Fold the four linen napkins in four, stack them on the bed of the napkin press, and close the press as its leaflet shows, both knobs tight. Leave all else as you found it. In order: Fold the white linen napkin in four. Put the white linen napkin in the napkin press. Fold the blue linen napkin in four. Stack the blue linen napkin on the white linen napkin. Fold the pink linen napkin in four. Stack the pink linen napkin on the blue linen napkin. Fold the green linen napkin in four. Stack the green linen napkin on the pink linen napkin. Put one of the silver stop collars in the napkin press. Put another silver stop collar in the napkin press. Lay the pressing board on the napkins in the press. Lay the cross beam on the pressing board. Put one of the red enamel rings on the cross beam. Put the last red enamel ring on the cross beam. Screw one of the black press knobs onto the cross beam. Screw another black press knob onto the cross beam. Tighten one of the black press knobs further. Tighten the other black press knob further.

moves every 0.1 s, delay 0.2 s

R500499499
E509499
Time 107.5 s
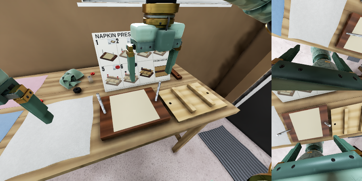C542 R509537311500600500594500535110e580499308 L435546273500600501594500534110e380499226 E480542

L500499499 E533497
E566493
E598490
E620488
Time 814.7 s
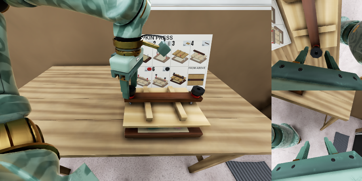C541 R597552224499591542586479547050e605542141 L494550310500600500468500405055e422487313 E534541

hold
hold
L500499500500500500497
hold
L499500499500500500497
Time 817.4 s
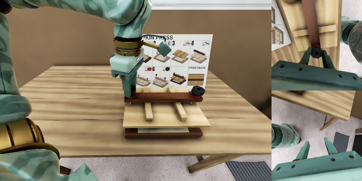C541 R597552224499591542586479547050e605542141 L494550310499600500459500409037e422489315 E534541

L500499500500515500500
L500499500500515500500
L500499500500515500500
L499499500500515500500
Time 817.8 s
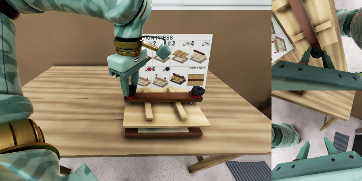C541 R597552224499591542586479547050e605542141 L494550310499600500441500419037e422491316 E534541

L499499500500515500500
L499499500500515500500
L500499499500515500500
L500499499499515500500
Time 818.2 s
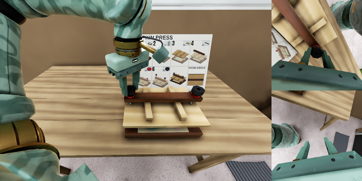C541 R597552224499591542586479547050e605542141 L494550310499600501422500437037e422494319 E534541

L500499499499515500500
L499499499500515500500
L499499499500515500500
L499499499500515500500
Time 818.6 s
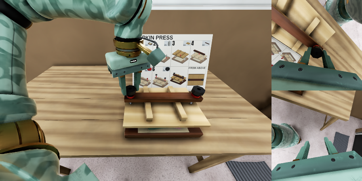C541 R597552224499591542586479547050e605542141 L494550310499600501410500457037e422497321 E534541

L499499499500514500500
L500499499500511500500
hold
hold
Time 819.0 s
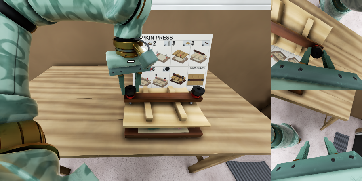C541 R597552224499591542586479547050e605542141 L494550310499600501403500478037e422499322 E534541

L499499499500503500500
L499499499500517500500
L499499499500531500500
L499499500499537499500
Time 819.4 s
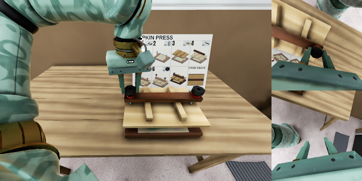C541 R597553224499591542586479547050e605542141 L493550310499600501401499486037e422500323 E534541

L499499500499539499500
L499499500500538500500
L499499500500538500500
L499499500500538499500
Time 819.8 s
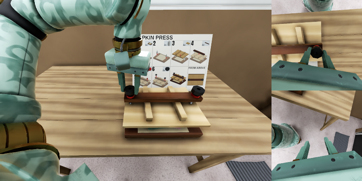C541 R597552224499591542586479547050e605542141 L493550310500600500406500535037e423504326 E534541

L500499499500538499500
L500499499500538500500
L500499499499539500500
L499499499499539500500
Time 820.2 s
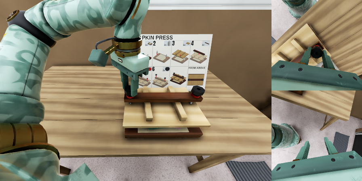C541 R597552224499591542586479547050e605542141 L493550310500600501447499585037e425511329 E534541

L499499499499538499500
L499499499499538499500
L499499499500538500500
L500499499500538500500
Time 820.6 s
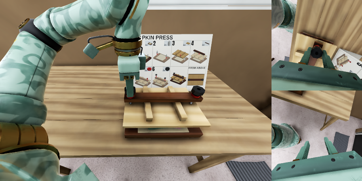C541 R597552224499591542586479547050e605542141 L493550310500600500497500600037e426514330 E534541

L500499499499538500500
L500499499499529500500
L499499499500513500500
hold
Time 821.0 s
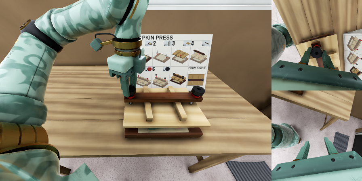C541 R597552224499591542586479547050e605542141 L493550310500600500557500582037e426514330 E534541

L499499499499500500500
hold
hold
L499499499500500500519
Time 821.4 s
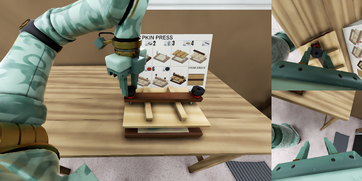C541 R597552224499591542586479547050e605542141 L493550310501600500562500578037e426514330 E534541

hold
hold
L500500500
hold
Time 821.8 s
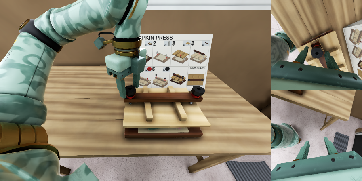C541 R597552224499591542586479547050e605542141 L493550310501600500563499578056e426514330 E534541

hold
L500500500500496500500
L500500500500475500500
L500499499501453500500
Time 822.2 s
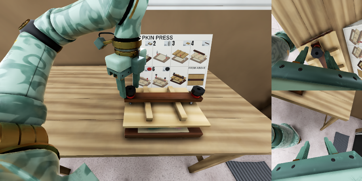C541 R597552224499591542586479547050e605542141 L493550310501600500561500580056e426514330 E534541

L500499499501444500500
L500499500500442500500
L500499500500442500500
L500499499500443500500
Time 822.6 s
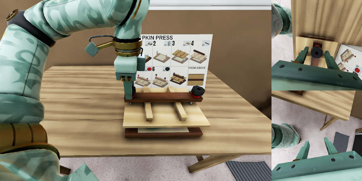C541 R597552224499591542586479547050e605542141 L493550310500600501484500599056e424507327 E534541

L500499499500442500500
L499499500501442501500
L499500500501442501500
L500500499500442500500
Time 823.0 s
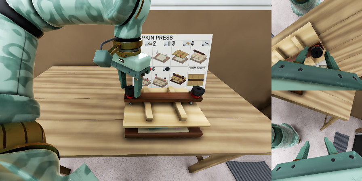C541 R597552224499591542586479547050e605542141 L494550310500600501414499550056e422500323 E534541

L500499499500443500500
L500499499500442501500
L500499499500442501500
L499499499501446500500
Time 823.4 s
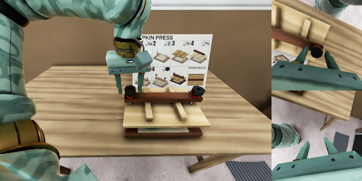C541 R597552224499591542586479547050e605542141 L494550310499600500407499463056e422493318 E534541

L499499499501467500500
L500500499500489500500
L500500500
hold
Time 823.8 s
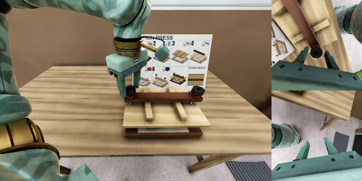C541 R597552224499591542586479547050e605542141 L494550310499600500438500422056e422488314 E534541

hold
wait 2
L500500500500500500497
hold
L499499499500500500497
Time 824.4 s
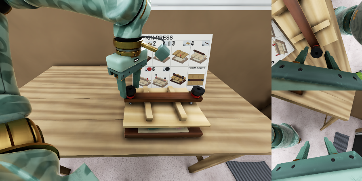C541 R597552224499591542586479547050e605542141 L494550310499600500438500422056e422488314 E534541

L499499499
L500500500500500500497
L500500500
L500499499500500500497
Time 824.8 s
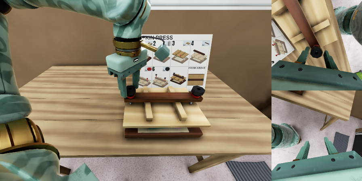C541 R597552224499591542586479547050e605542141 L493550310499600500438500422050e421488314 E534541

hold
L499500500500500500497
hold
L500500500500500500497
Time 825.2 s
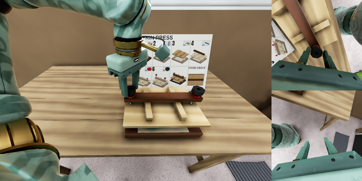C541 R597552224499591542586479547050e605542141 L494550310499600500438500422040e422488314 E534541

hold
L500499499500500500497
hold
L499499499500500500497
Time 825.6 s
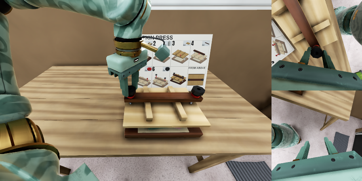C541 R597552224499591542586479547050e605542141 L494550310499600500438499422037e422488314 E534541

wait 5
L499499499500509500500
L500499500500525500500
L500499500500536500500
L500499500500539500500
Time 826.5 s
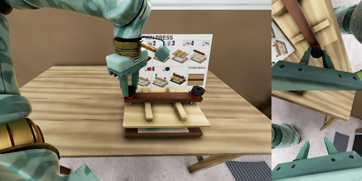C541 R597552224499591542586479547050e605542141 L493550310499600500434500425037e421489314 E534541

L500499500500539500500
L500499500500538499500
L499499500499538499500
L499499500500539500500
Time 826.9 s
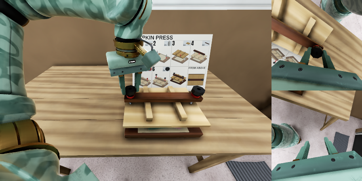C541 R597552224499591542586479547050e605542141 L494550310499600501404499474037e422495320 E534541

L500499500500539500500
L500499500500539499500
L499499499500538499500
L499499499500538500500
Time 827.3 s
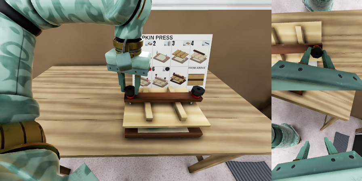C541 R597552224499591542586479547050e605542141 L494550310499600501408499539037e423503325 E534541

L499499499499539500500
L499499499499539500500
L499499500500538499500
L499499500499538499500
